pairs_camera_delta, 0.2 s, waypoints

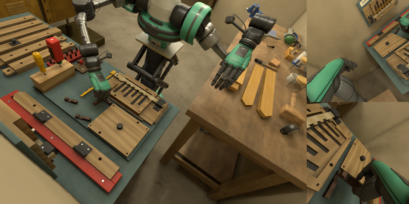R -252 -18 764, -36 72 59, 75 60 -27, 3, tips 15 34 124, 16 58 125, 7 45 62, -10 42 56, -22 41 51. L 266 -103 642, -21 60 77, 54 -58 61, 96, tips 15 12 123, 21 -106 124, 4 -106 125, -13 -107 122, -28 -104 102. Base. Camera 1515, 21 -61 -77

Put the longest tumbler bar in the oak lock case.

R: position x=+83 y=-10 z=+32 rotation rx=+0.5 ry=-0.8 rz=-1.5 grip=-2 thumb thumb_x=+1 thumb_y=+10 thumb_z=-3 index index_x=+2 index_y=-10 index_z=-3 middle middle_x=+0 middle_y=+0 middle_z=+0 ring ring_x=+0 ring_y=+0 ring_z=+0 little little_x=+1 little_y=-1 little_z=+1 | L: position x=+0 y=+0 z=+0 rotation rx=+0.1 ry=-0.2 rz=-0.6 | base forward=+0 left=+0 turn_left=+0.0
